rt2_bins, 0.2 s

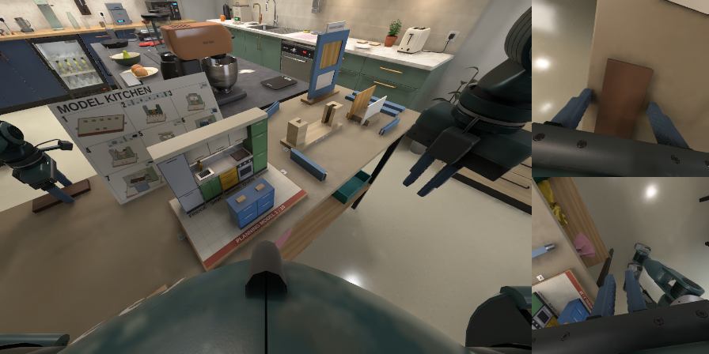R 310 -265 233, 1 0 -100, -87 -50 -1, 16. L 469 646 14, -1 1 -100, -77 -64 0, 81. Base. Head 0 47. Camera 109 0 465, 68 0 -73, 0 -100 0

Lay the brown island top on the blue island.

0 128 128 128 128 128 128 219 128 128 129 128 128 128 158 128 128 128 128 128
